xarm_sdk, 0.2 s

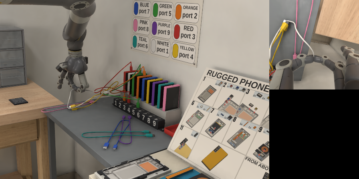R 716 159 52, 15 12 -98, 14 98 14, 0, tips 0 -12 157, 30 95 176, 0 6 160, -30 94 176. Base. Camera -263 -810 473, 80 53 -29, 56 -83 4
arm.set_servo_cartesian([716.3, 159.3, 52.0, 172.1, 7.4, 170.9])
arm.set_gripper_position(0)
arm.move_thumb(0.0, -11.7, 157.5)
arm.move_index(30.3, 94.6, 176.2)
arm.move_middle(0.0, 5.9, 159.7)
arm.move_ring(-30.3, 94.1, 176.1)
base.move(0.0, 0.0, 0.0)

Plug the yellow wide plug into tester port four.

arm.set_servo_cartesian([718.9, 168.0, 52.9, 172.1, 7.5, 170.9])
arm.move_thumb(0.0, -3.0, 151.9)
arm.move_index(30.3, 94.8, 176.4)
arm.move_middle(0.0, -7.9, 150.8)
arm.move_ring(-30.3, 94.9, 176.0)
